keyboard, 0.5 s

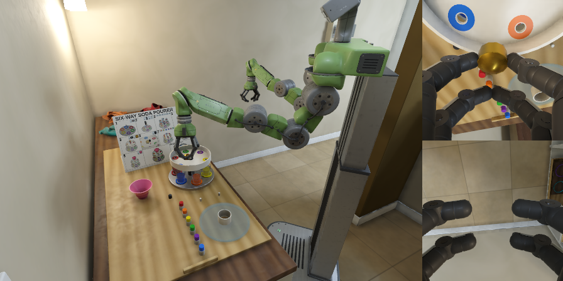R 274 525 1618, 0 100 0, -95 0 -32, 34, tips 19 -25 130, 18 25 130, -18 24 130, -18 -25 130. L -113 529 870, 2 97 -24, 100 -2 2, 24, tips 19 20 146, 18 -20 146, -18 -7 142, -18 6 142. Base. Camera 719, -1 46 89, 100 1 0

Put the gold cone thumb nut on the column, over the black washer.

R> w1 L> d10 f19 w74 k3 q19 x15
